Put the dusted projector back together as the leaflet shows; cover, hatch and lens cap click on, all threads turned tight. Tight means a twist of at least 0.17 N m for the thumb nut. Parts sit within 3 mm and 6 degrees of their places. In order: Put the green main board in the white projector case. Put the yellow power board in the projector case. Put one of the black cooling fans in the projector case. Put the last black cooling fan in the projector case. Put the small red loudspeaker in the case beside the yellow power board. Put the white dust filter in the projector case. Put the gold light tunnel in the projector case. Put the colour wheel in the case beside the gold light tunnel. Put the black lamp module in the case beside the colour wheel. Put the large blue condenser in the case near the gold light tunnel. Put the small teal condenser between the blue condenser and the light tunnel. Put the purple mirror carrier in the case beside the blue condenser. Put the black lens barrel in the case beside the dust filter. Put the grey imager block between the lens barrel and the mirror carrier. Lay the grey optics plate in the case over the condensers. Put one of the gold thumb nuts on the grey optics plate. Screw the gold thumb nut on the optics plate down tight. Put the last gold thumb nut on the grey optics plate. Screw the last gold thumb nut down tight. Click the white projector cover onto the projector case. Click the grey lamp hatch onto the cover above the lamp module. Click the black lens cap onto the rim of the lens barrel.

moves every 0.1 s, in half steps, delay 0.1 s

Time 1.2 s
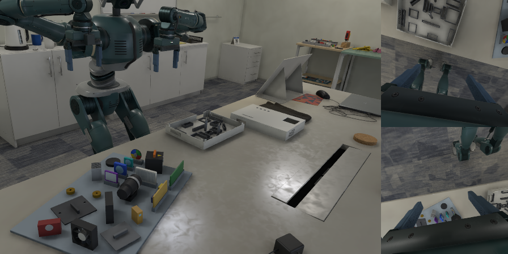C523 R409564526501600500562500579110e336521539 L479570571500600500438500421110e511526639

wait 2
R498500495501502498500
R496500489502506496500
R495502482503512495500
R494502475501516494500
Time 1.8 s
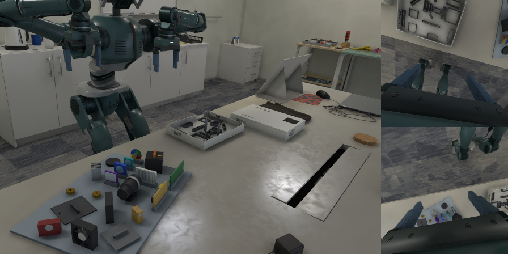C523 R409564524503600501564498577110e335522539 L479570571500600500438500421110e511526639

R493504468503520493500
R491506463505522489500
R490510460507524490500e489548490
R492514456507526490500e495552487
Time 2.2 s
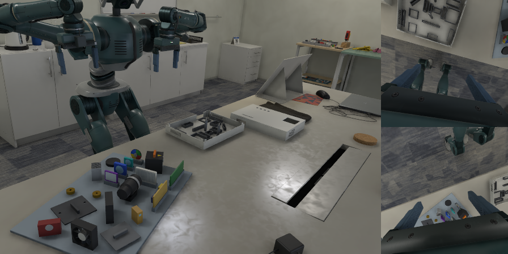C523 R407565518509600503574491567110e333528538 L479570571500600500438500421110e511526639

R495518454509528491500e501552485
R500522453509528491500e506554483
R505526456511526492500e516556476
R513530458511524494500e522552473
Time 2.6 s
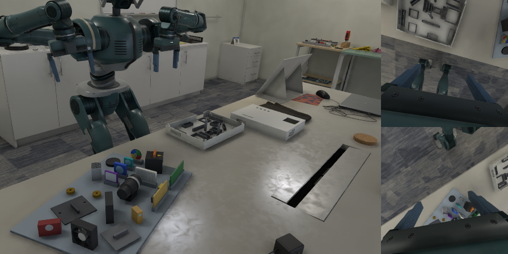C523 R407569508517598507585482550110e333539535 L479571571500600500438500421110e511526639

R522530457512522497500
R529528461511520501500
R535526463507520503500e546534468 Le500502500
R540520466505518504500e548518469
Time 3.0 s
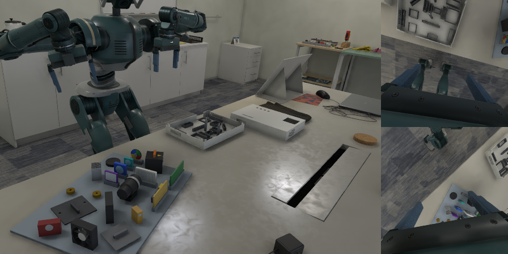C523 R412575500520597513591477534110e340550529 L479570571500600500438500421110e511526639

R545512466503516508500e555510468
R546510468502514510500e559502468
R544502472498514510500e554494474
R541494475495512511500e552490478
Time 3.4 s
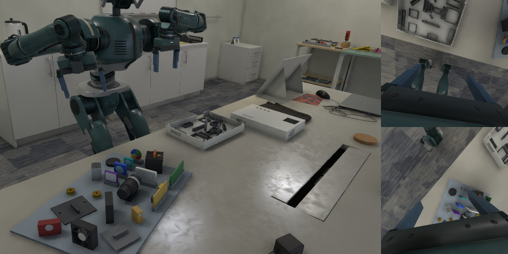C523 R421578493515598513596482523110e351552523 L479571571500600500438500421110e511526639

R535488477494512513500e551484480
R533484478491510514500e547478485 Le498498499
R527480480490510513500e543476489
R522478482490510511500e534476494
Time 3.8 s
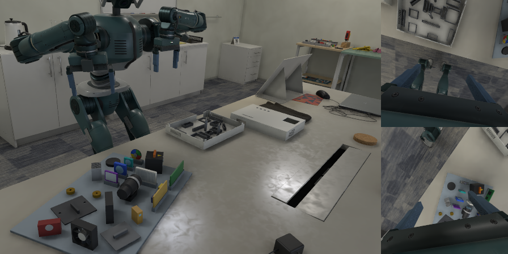C523 R428575488507600507598492516110e362549519 L479571571500600500438500421110e511525639

R517480483492508507500e529476494
R512484488493506506500e519482498
R508488493493506506500e514486498
R504492495
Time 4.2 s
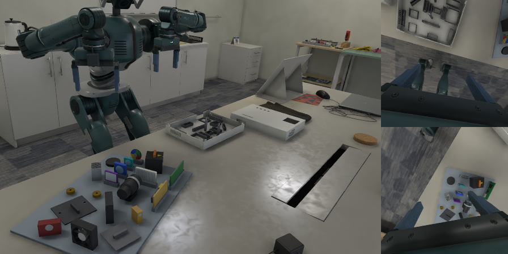C523 R432571485502600501599498511110e368544518 L479571571500600500438500421110e511525639

hold
R501500498
hold
hold
R489546506500524500496
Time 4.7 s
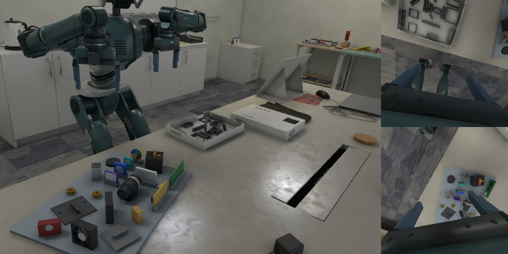C523 R432570485500600500600500509110e370544518 L479571571500600500438500421110e511525639

R479592512500550500500
R471618515502562501496
R473616516502564501500
R474614514500562500496
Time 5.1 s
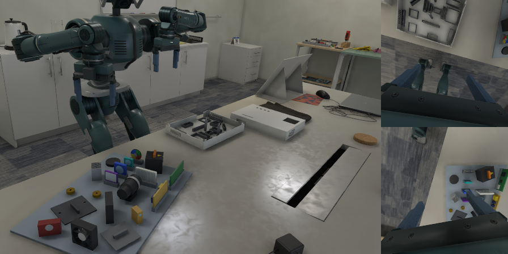C523 R428586487500600500598500481103e362549519 L479571571500600500438500421110e511525639

R474610514500560500500
R477596511500552500496
R482574509500542500500
R491540505500524500496
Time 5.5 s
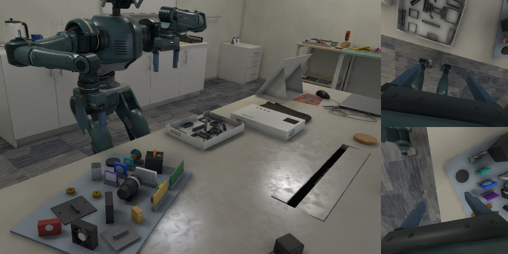C523 R423608489500600500582500443095e355553521 L479570571500600500438500421110e511525639

R496514503
R500500500500500500496
hold
R501498498500500500496
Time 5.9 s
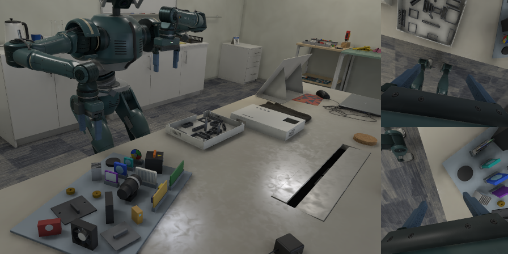C523 R422614490500600500575500434087e353554522 L479570571500600500438500421110e511525639

hold
R500500500500500500496 B501499501
R500500500 B506495509
R500500500500500500496 B516489522
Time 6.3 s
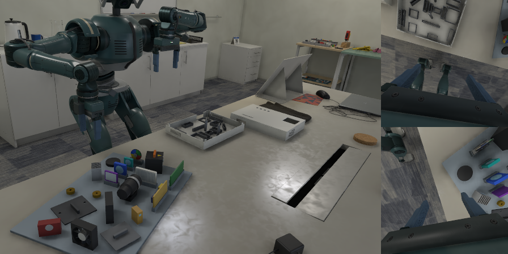C523 R422613490500600500575500434079e353554522 L479570571500600500438500421110e511525639

B527482537
R504502497500500500496 B537476549
B544471558
R500502500500500500496 B548469562
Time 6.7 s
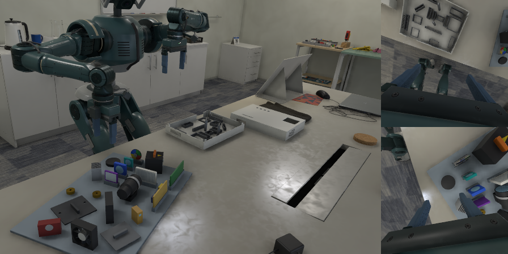C523 R441613481500600499581500442071e369554506 L490570567500600500446500416110e515525638

B549469564
R500500500500500500496 B546470561
B540474554
R499498502500500500496 B532479543
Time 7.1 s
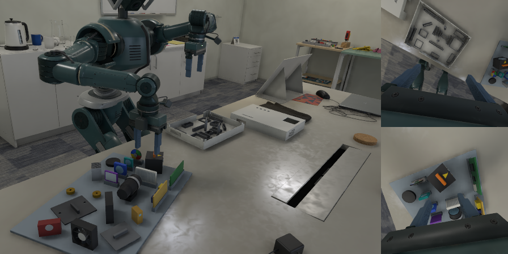C523 R479614467500600500590500457063e404554479 L512571561500600500462500407110e524525635

B522485531
R500500500500500500496 B511493515
hold
R497496501500500500496
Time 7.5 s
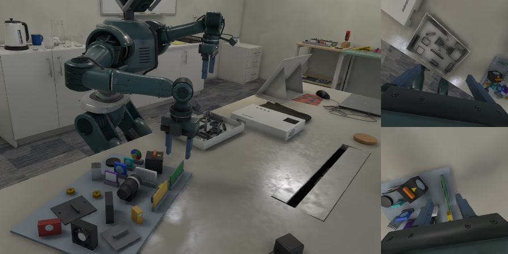C523 R500614463500600500594500466055e424554468 L524571560500600500471500404110e528525635

hold
R500500500500500500496
hold
R500500500500500500496
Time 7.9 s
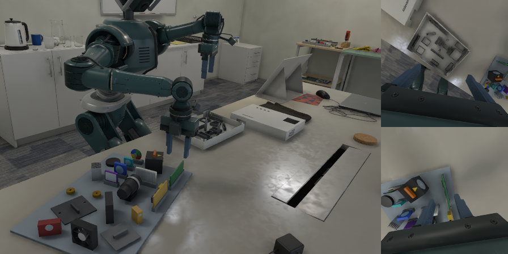C523 R499613464500600500594500466047e424554468 L523571560500600500471500404110e528525635

hold
R500500500500500500496
hold
R500500500500500500496
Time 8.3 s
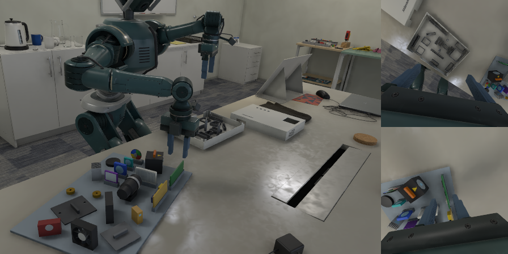C523 R499613464500600500594500466039e424554468 L523571560500600500471500404110e528525635

hold
R498506495500500500496
R496512489500502500500
R496512489500502500496
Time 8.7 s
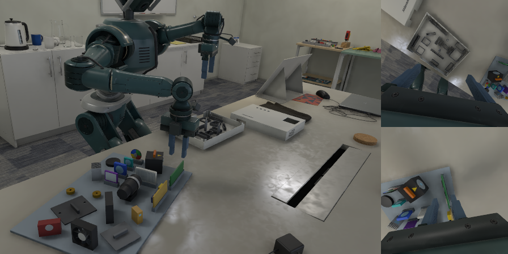C523 R499614463500600500594500466031e424554468 L523570560500600500471500404110e528525635

hold
R501502498500500500496
hold
R500502500500500500496
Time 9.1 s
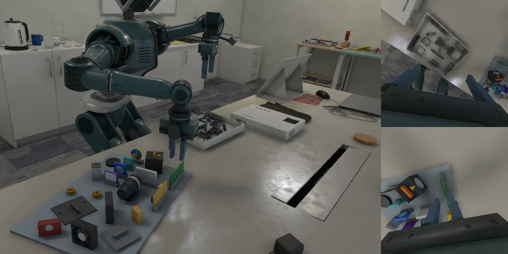C523 R499615462500600500594500465023e424554468 L523570560500600500471500404110e528525635

R502514501
R504528500
R509538500
R509540500500498500500
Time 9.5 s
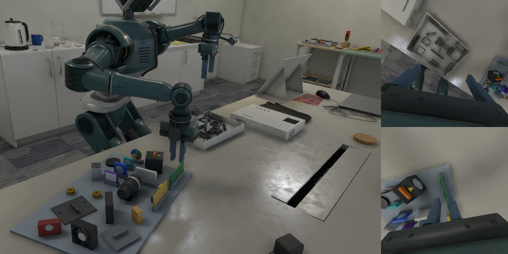C523 R499618462500600500594500465019e425555468 L523570560500600500471500404110e528525635

R504542500
R502542501
R500530500
hold
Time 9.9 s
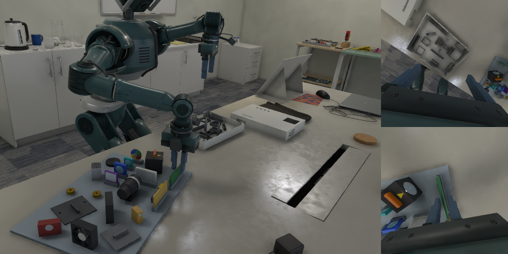C523 R500627462499600500594501466019e427557469 L523570560500600500471500404110e528525635

hold
R500500500500500500492
hold
R500500500500500500494
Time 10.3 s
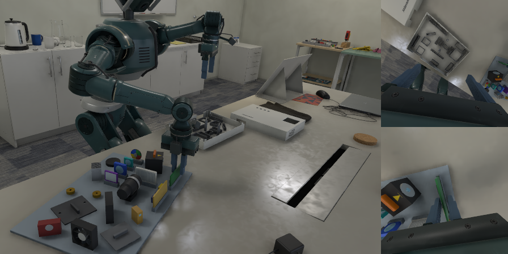C523 R500628462500600500594500466013e427558469 L523570560500600500471500404110e528525635

hold
R500500500500500500497
hold
hold
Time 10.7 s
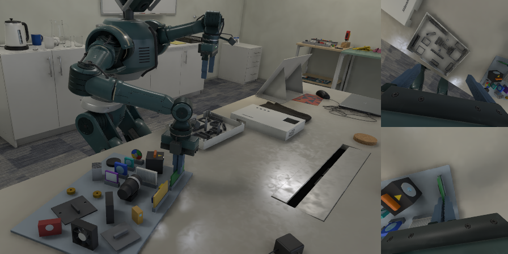C523 R500628462499600500594501466003e427558469 L523570560500600500471500404110e528525635

hold
R503486499 L514500551
R503466499 L528500599
R502428501 L537500628
R506402507 L535500627e508508623
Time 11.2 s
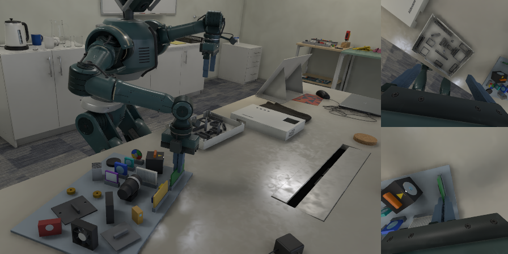C523 R500626462499600501594501466003e427557469 L526571570500600500471500404110e531526645

R519418535500504500500 L534500626e498508627
R539452571500508500500 L534500624
R554480596500510500500 L536500625
R559492605500512500500 L536500625
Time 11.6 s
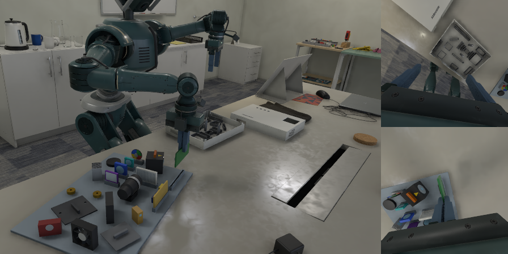C523 R504610469500600500593500463003e429555469 L533571596500600499471500404110e531529671

R560498608502512501500e578508512 L533500624
R560498608502510501500e583502517 L533500619
R560498608500510500500e585504522 L529500604e457512582
R560496608500512500500 L522500581e465510561
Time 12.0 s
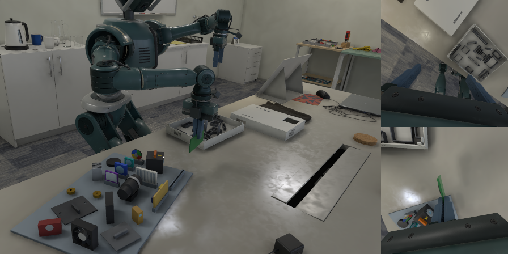C523 R517609491499600500590501456003e444556471 L540571622500600500471500404110e523534693

R558498607500512500500 L512500545
R559498605500512500500
R561498606500512500500
R560498608501512498500
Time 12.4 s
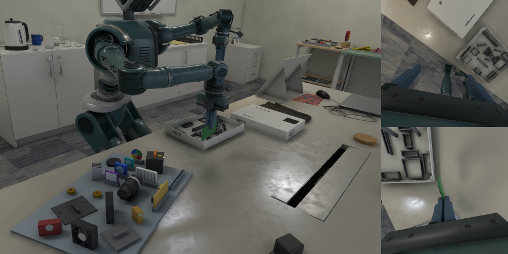C523 R529608514499600500586501448003e463558479 L543571633500600500471500404110e518536702

R559498609501512498500
R562496608500512500500
R562496608500512500500
R560498608501510498500
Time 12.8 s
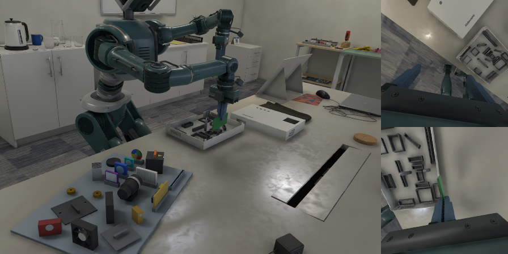C523 R541608537499600500581501441003e481558493 L543571633500600500471500404110e518535701

R560498608501510498500
R558502602500512500500
R543518578
R527534546501504498500
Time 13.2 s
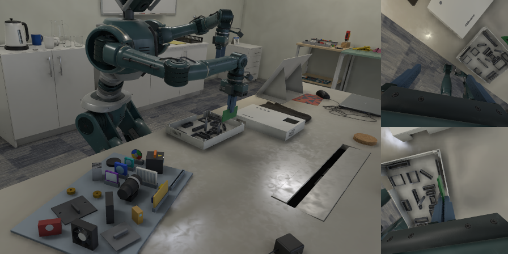C523 R554607560499600500576501434003e495558513 L543571633500600500471500404110e518535701

R513528519501502498500
hold
hold
hold
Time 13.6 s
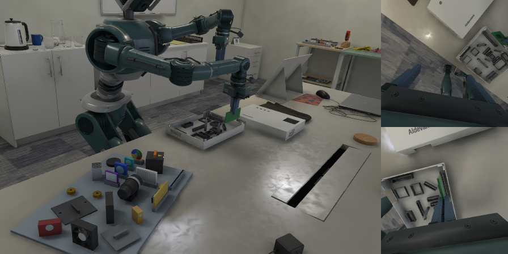C523 R557612566500600500574500433003e497560520 L543571633500600500471500404110e518535701

hold
hold
R503512504
R505526504499500497500
R505548504
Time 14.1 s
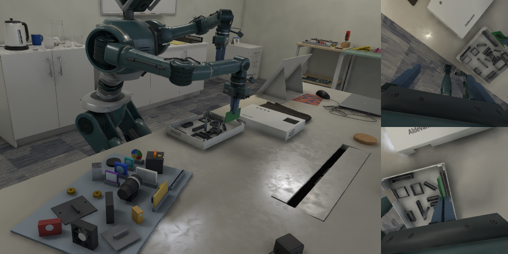C523 R557613566500600500574500433003e497560521 L543571633500600500471500404110e518535701

R502560501
R500544500
hold
hold
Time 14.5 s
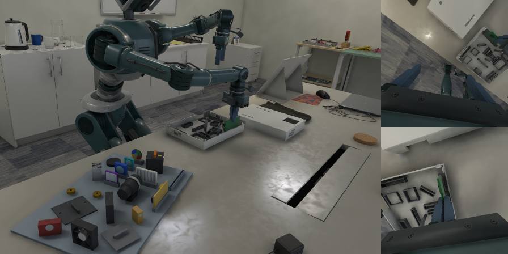C523 R558623567501600500574499433003e497565522 L543571633500600500471500404110e518535701

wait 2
R500500500
R500502500500498500500
R500508500
R500510500
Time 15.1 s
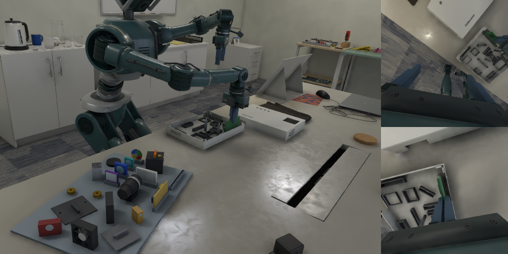C523 R558623566501600500575499434003e497565522 L543571633500600500471500404110e518535701

R500512500
R500512500
R500512500
R500512500
